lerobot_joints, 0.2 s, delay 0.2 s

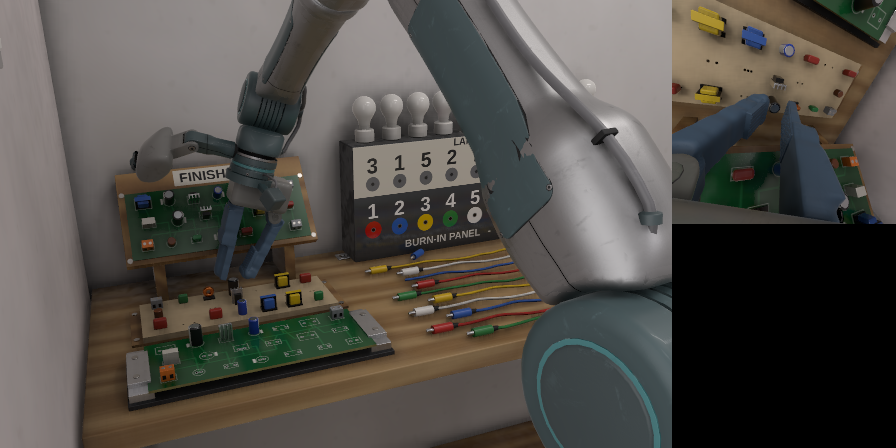R joints 11 39 86 23 54 -5, 663 -42 54, 10 31 -95, 32 89 32, 20. Torso joints 41. Base. Camera -98 347 398, 75 -58 -32, -62 -78 -3
{"j1.pos": 11.0, "j2.pos": 39.2, "j3.pos": 86.2, "j4.pos": 23.3, "j5.pos": 54.2, "j6.pos": -5.1, "grip.pos": 22, "t1.pos": 40.7, "forward.pos": 0.0, "left.pos": 0.0, "turn_left.pos": 0.0}

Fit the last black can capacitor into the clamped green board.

{"j1.pos": 11.0, "j2.pos": 39.7, "j3.pos": 86.4, "j4.pos": 23.5, "j5.pos": 53.5, "j6.pos": -5.5, "grip.pos": 22, "t1.pos": 40.6, "forward.pos": -0.2, "left.pos": 0.0, "turn_left.pos": 0.0}
